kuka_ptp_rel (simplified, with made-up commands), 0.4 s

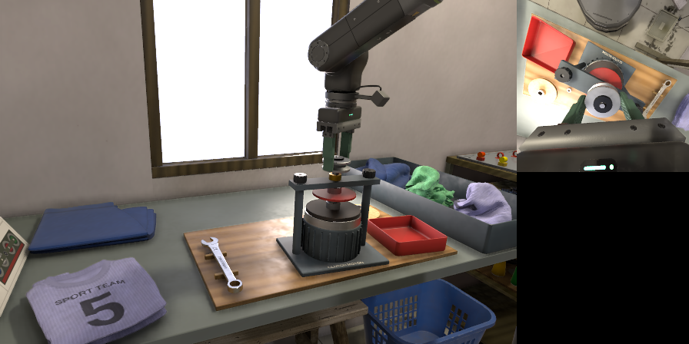R joints -20 39 83 0 59 -2, 566 111 232, 0 0 -100, -37 93 0, 61. Torso joints 501. Base. Camera -19 618 423, 85 -45 -28, -47 -88 2

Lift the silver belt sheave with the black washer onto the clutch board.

PTP_REL {A1 0.01, A2 -2.71, A3 -2.36, A4 -0.03, A5 5.10, A6 0.50}
GRIP(50.8)
